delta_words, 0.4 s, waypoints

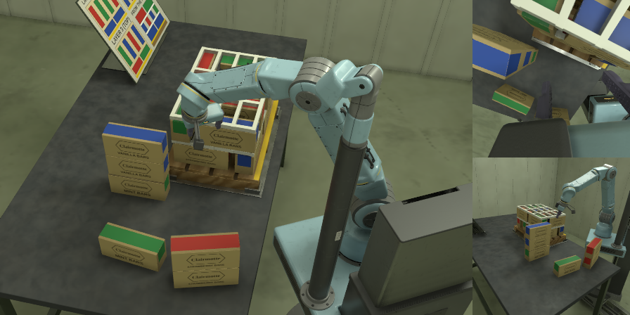R -94 1077 1169, -11 96 27, 92 -1 39, 72. Base. Camera 2072, 2 71 70, 100 -3 0

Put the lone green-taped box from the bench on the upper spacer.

R left 79 down 34 near 115 tipnear 6 ccw 22 tipright 4 B500500500
